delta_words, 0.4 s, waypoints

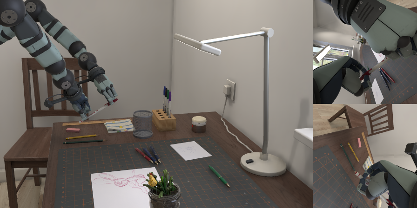R -248 440 1153, 42 91 -4, -14 11 98, 0, tips 15 30 90, 16 43 91, 5 38 53, -9 36 47. L -155 386 1173, 47 88 -3, -33 21 92, 0, tips 13 -30 90, 16 -46 91, 5 -38 53, -9 -37 47. Camera 563, 0 31 95, 100 -1 0

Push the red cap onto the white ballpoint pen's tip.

R right 6 up 4 away 1 tipaway 0t500499500i500501500m500500500r500500500 L down 2 near 2 tipleft 1 open 1t507483491i504517487m500500500r500500500
